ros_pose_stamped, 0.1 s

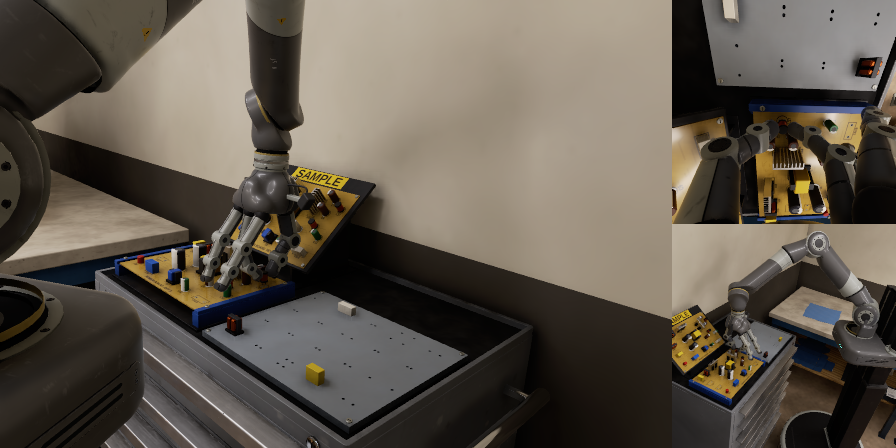R 643 16 54, -5 3 -100, -87 49 6, 10, tips 0 -19 175, 30 107 171, 0 14 178, -30 95 176. Base. Camera -177 -329 378, 93 25 -26, 27 -96 5
pose: {position: {x: 0.6433, y: 0.0156, z: 0.0540}, orientation: {x: 0.505, y: -0.863, z: -0.025, w: 0.014}}
gripper: {position: 0.0099}
thumb: {thumb_x: 0.0000, thumb_y: -0.0188, thumb_z: 0.1752}
index: {index_x: 0.0303, index_y: 0.1069, index_z: 0.1710}
middle: {middle_x: 0.0000, middle_y: 0.0144, middle_z: 0.1776}
ring: {ring_x: -0.0303, ring_y: 0.0951, ring_z: 0.1763}
base: {forward: 0.0000, left: 0.0000, turn_left: 0.000}

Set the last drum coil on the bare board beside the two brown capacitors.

pose: {position: {x: 0.6434, y: 0.0156, z: 0.0489}, orientation: {x: 0.505, y: -0.863, z: -0.025, w: 0.015}}
gripper: {position: 0.0000}
thumb: {thumb_x: 0.0000, thumb_y: -0.0109, thumb_z: 0.1723}
index: {index_x: 0.0303, index_y: 0.1067, index_z: 0.1710}
middle: {middle_x: 0.0000, middle_y: 0.0028, middle_z: 0.1728}
ring: {ring_x: -0.0303, ring_y: 0.0950, ring_z: 0.1764}
